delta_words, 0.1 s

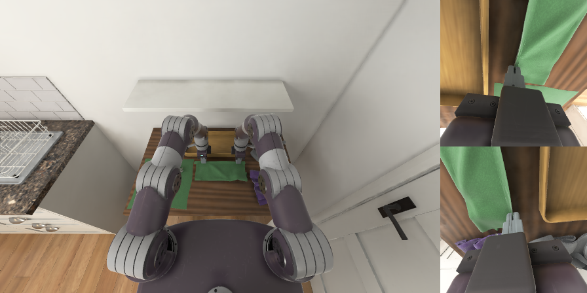R 106 792 506, 0 100 -8, 0 8 100, 2. L -95 792 509, 0 100 -9, 0 -9 -100, 2. Base. Head 0 52. Camera 836, 0 79 61, 100 0 0

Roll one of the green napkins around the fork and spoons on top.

R down 4 away 5 tipaway 0 open 1 L down 4 away 5 tipaway 0 open 1
